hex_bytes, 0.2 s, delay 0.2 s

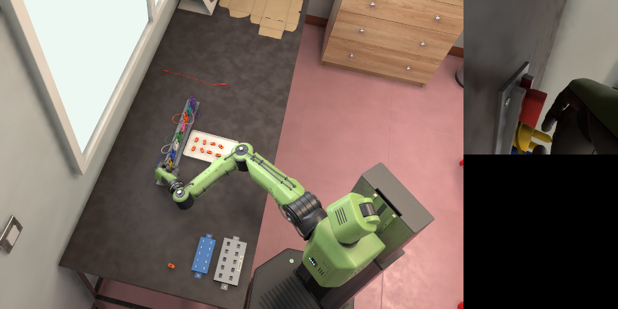R -139 1621 966, 17 32 93, -98 0 18, 9, tips 17 30 107, 17 65 108, 6 43 72, -10 41 63. Base. Camera 1669, 6 84 53, 100 -7 0

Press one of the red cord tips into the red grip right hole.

7E780078D7B17FE7E5E58800800800800800800800800800800800800800800800
